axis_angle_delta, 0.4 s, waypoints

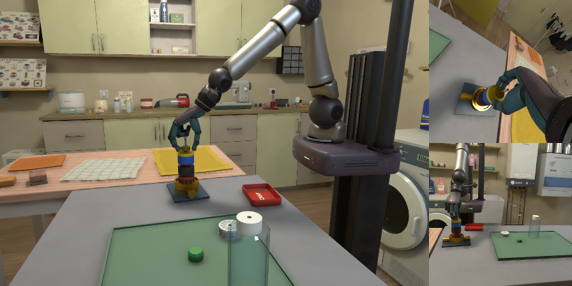R 557 69 977, -1 1 -100, 100 -7 -1, 35, tips 15 22 124, 24 72 125, 7 72 125, -10 40 66, -21 39 59. Base. Camera 549 941 1187, -9 -97 -22, -100 10 0

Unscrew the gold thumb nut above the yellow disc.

position: 0.1 0.0 0.2; rotation: -0.01 0.00 -1.00 39.6; gripper: 3.4; thumb: 0.0 0.0 0.0; index: 0.1 -0.1 0.0; middle: 0.0 0.0 0.0; ring: 0.0 0.1 0.0; little: 0.0 0.0 0.0
base: 0.0 0.0 0.0
